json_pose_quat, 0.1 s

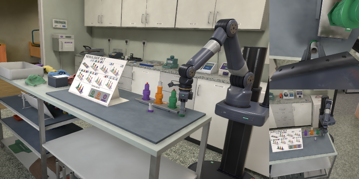R 493 -166 39, 0 0 -100, -93 -38 0, 23. Base. Camera 1486 324 421, -74 -63 -25, -66 75 6
{"arm": {"position": [0.493, -0.166, 0.039], "rotation": [0.002, 0.830, -0.557, 0.000], "gripper": 0.023}, "base": [0.000, 0.000, 0.000]}

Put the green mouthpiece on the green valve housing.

{"arm": {"position": [0.493, -0.166, 0.059], "rotation": [0.002, 0.833, -0.554, -0.001], "gripper": 0.011}}
